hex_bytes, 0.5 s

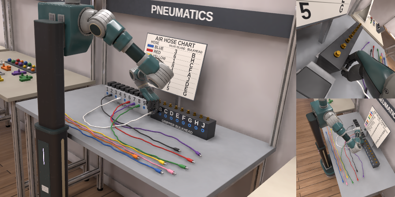R 57 661 1712, -3 100 5, 80 5 -60, 9, tips 15 38 124, 24 62 125, 6 61 125, -10 43 56, -22 42 51. Base. Camera 714, 2 32 95, 100 -6 0

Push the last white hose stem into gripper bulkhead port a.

8A67FC7FF7EA8AB966FFF80B8667D27F67BF7F08007C47E7800800800800800800800800800
